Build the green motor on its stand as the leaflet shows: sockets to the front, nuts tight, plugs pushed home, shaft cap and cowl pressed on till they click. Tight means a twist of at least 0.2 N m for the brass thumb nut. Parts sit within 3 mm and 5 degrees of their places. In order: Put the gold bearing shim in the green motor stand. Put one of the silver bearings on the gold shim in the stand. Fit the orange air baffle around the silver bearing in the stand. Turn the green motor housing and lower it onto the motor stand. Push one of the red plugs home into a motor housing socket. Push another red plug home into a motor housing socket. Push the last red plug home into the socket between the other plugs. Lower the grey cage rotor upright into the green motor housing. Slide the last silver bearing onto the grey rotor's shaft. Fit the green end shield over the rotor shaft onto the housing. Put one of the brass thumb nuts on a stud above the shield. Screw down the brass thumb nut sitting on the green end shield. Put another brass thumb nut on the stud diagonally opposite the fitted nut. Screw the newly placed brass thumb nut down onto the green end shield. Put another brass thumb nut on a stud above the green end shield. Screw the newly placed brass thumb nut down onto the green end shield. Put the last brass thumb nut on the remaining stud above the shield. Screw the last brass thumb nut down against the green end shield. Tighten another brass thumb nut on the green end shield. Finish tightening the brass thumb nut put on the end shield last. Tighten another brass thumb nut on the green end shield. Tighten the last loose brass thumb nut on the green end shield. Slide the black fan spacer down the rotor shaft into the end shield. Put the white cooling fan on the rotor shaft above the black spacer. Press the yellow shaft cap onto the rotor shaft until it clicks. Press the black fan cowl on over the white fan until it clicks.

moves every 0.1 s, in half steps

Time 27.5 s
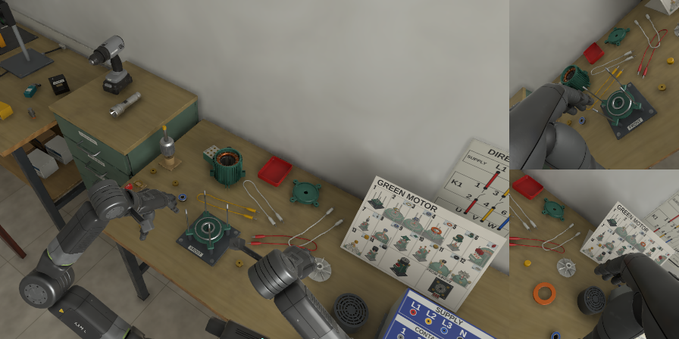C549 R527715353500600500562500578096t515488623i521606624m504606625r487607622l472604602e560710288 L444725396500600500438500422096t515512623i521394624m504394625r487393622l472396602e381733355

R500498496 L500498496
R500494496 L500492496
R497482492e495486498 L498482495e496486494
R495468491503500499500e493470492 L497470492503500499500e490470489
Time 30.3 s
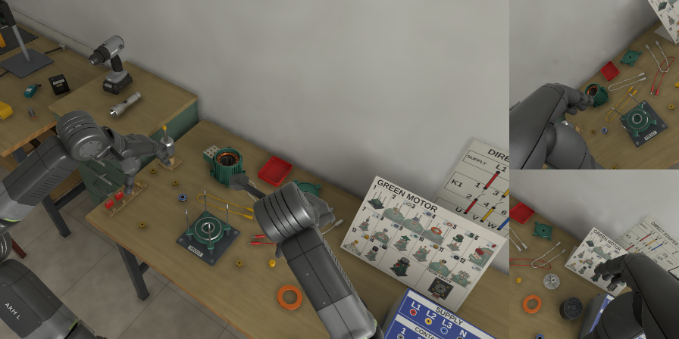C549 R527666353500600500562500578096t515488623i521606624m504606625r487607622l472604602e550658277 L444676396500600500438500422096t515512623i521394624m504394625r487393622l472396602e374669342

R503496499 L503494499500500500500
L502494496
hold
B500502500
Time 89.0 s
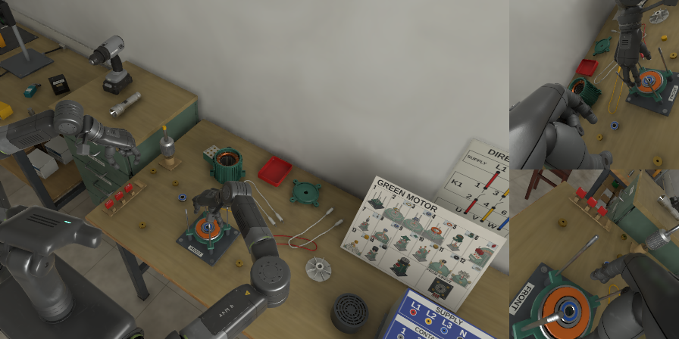C549 R473771435500600500418500558088t515494624i523595627m506599625r490541565l478539559e518718350 L413720445500600500406500465024t516481624i515425625m506457574r490460566l478461559e318700427

R502404496i501504498r500499501e498448499
R500402496i500504498
R500406496i500504498
R501418498i500504498
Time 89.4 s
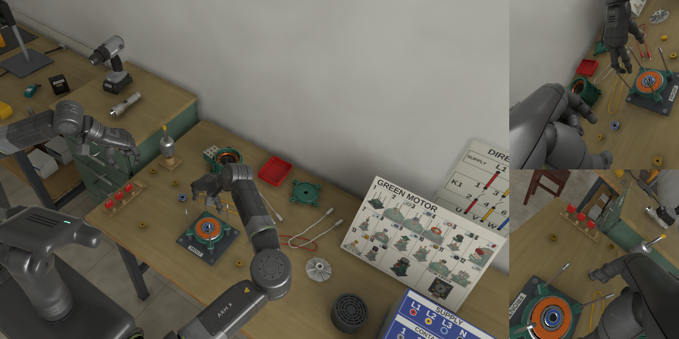C549 R473752435500600500418500558088t515494624i523595627m506599625r490540566l478538559e518708349 L413720445500600500406500465024t516481624i515425625m506457574r490460566l478461559e318700427

R501438498i500504498
R501464498i500505498
hold
hold
Ri501504498
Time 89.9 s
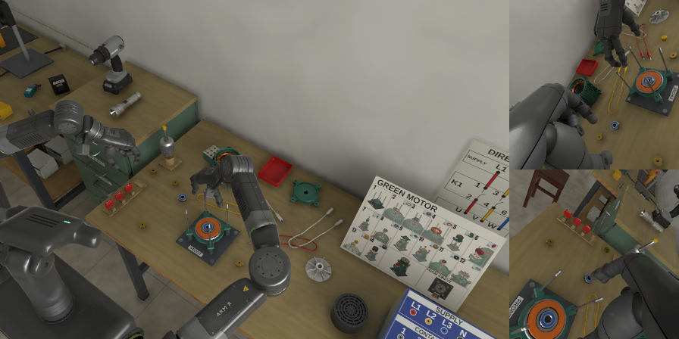C549 R473746435500600500418500558088t515494624i523595627m506599625r490540566l478539559e517704350 L413720445500600500406500465024t516481624i515425625m506457574r490460566l478461559e318700427

Ri501504498 B504501502
Ri501504498 B512502508
Ri500504498 B523504515
Ri500504498 B535506521
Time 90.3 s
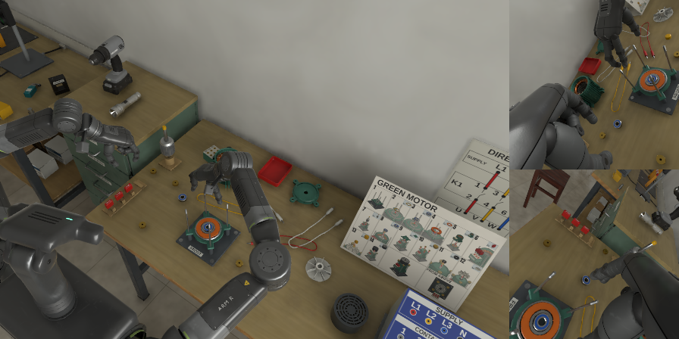C549 R472745440500600500417500556088t515494624i524595627m506599625r490540566l478539559e518704356 L412720448500600501407501463024t516481624i515425625m506457574r490460566l478461559e318700429

Ri500504498 B544508526
Ri500504498 B552509531
Ri500504498 B556510534
Ri501504498 B558511536
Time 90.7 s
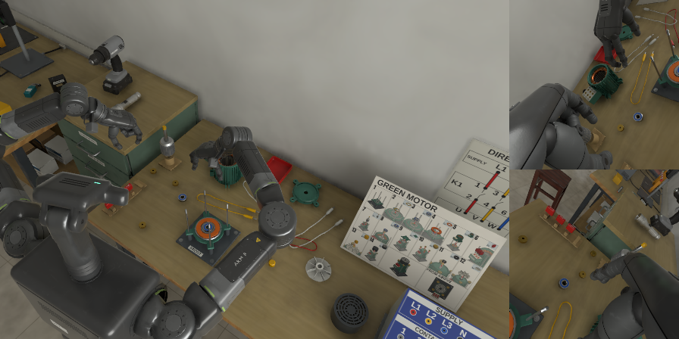C549 R471746466500600500413500549088t515494624i523595627m506599625r490540566l478539559e523704386 L410720469500600500411500455024t516481624i515425625m506457574r490460566l478461559e318700440

Ri501505498 B558511537
Ri501505498 B556510535
B552509532
Ri500504498 B545508528
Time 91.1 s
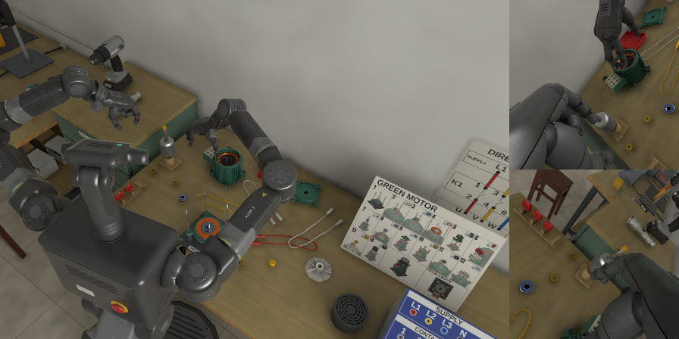C549 R466746494500600500408500539088t515494624i524595627m506599625r490540566l478539559e526704419 L404720492500600500416500446024t516481624i515425625m506457574r490460566l478461559e315700453

Ri500504498 B538507524
Ri500504498 B527505517
Ri500504498 B516503510
Ri500504498
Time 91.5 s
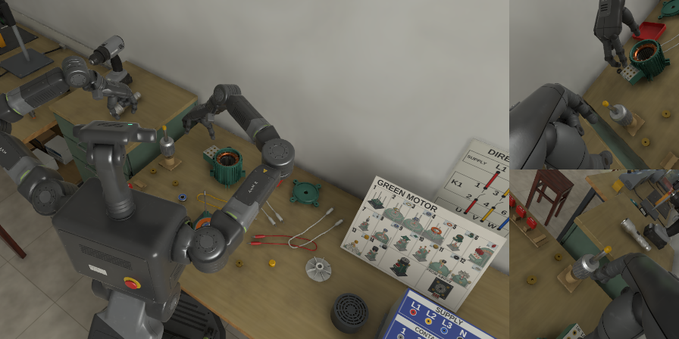C549 R461746509500600500406500534088t515494624i523595627m506599625r490540566l478539559e526704437 L400720503500600500419500442024t516481624i515425625m506457574r490460566l478461559e313700459

Ri501504498
Ri501504498
Ri501504498
Ri500505498
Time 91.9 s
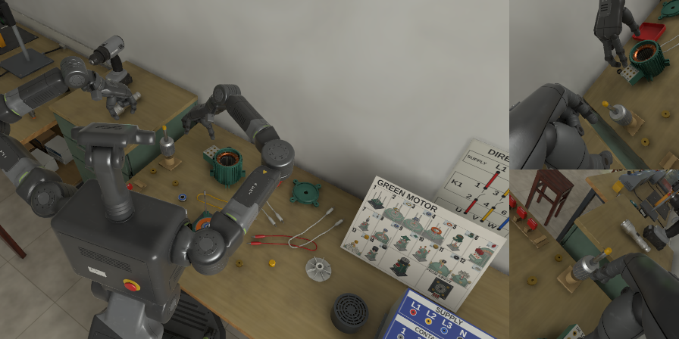C549 R461746507500600500406500534088t515494624i524595627m506599625r490540566l478539559e526704437 L400720501500600500419500442024t516481624i515425625m506457574r490460566l478461559e314700459

Ri500505498
hold
Ri500504498
Ri500504498
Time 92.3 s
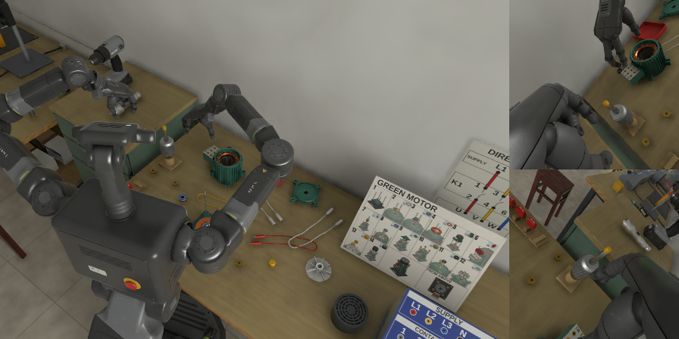C549 R461746508500600500406500534088t515494624i523595627m506599625r490540566l478539559e525704437 L400720502500600500419500442024t516481624i515425625m506457574r490460566l478461559e314700459

Ri500504498
Ri501506498
Rt500498500i501510497m500502500
Rt500489496i500517493m500509497r500500509l501499503
